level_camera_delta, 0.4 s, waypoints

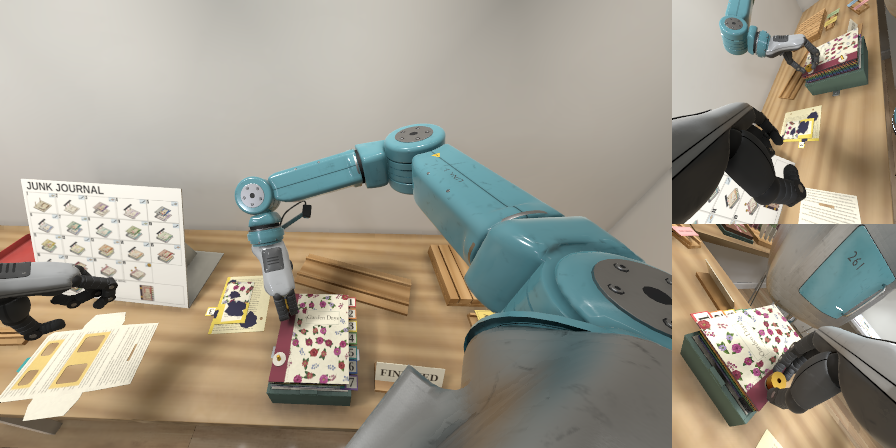R -99 438 270, 0 100 1, 25 1 -97, 19, tips 14 30 124, 23 64 125, 6 64 125. L -398 355 193, 0 100 0, -73 0 -69, 20, tips 17 -22 106, 17 -71 108, 6 -43 74. Base. Head -43 40. Camera 558, 0 64 76, 100 0 0

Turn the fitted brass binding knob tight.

R500501500500601501484t502513496i499494499m500495498 L500501500500500500501t500500500i500500500m500500500 B500500500 E500500
